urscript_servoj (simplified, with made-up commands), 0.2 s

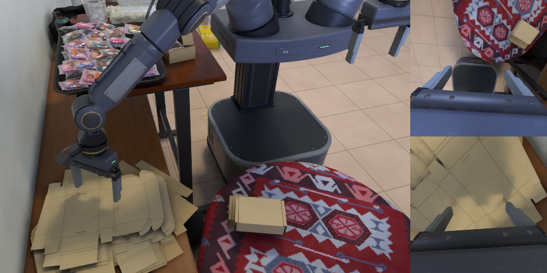R joints 41 75 -49 49 55 43 137, 404 -703 495, 15 -13 -98, -63 -78 1, 110. L joints -38 41 -8 91 -14 60 40, 445 -12 803, 0 0 -100, 0 -100 0, 110. Torso joints 344. Camera 1001 -589 1155, -72 22 -66, 28 96 0
right: servoj([0.7120, 1.3040, -0.8590, 0.8624, 0.9561, 0.7553, 2.3855])
right: rq_move(0)
left: servoj([-0.6576, 0.7118, -0.1313, 1.5800, -0.2439, 1.0540, 0.6922])
left: rq_move(0)
set_torso([0.344])

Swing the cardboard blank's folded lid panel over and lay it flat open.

right: servoj([0.6145, 1.1970, -0.8756, 1.0082, 0.9342, 0.7523, 2.3783])
left: servoj([-0.6573, 0.7116, -0.1312, 1.5810, -0.2439, 1.0531, 0.6920])
